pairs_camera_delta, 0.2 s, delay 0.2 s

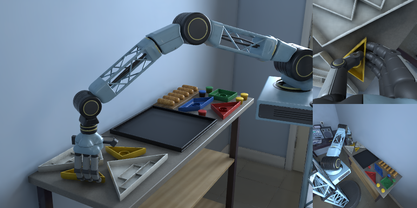R -237 260 1512, 0 94 35, -19 35 -92, 1, tips 0 -14 176, 30 11 179, 0 11 179, -30 11 179. Camera 805, 0 -94 -35

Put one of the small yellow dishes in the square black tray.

position x=+0 y=-24 z=-8 grip=-1 thumb thumb_x=+0 thumb_y=+27 thumb_z=-16 index index_x=+0 index_y=-14 index_z=-7 middle middle_x=+0 middle_y=-14 middle_z=-7 ring ring_x=+0 ring_y=-14 ring_z=-7
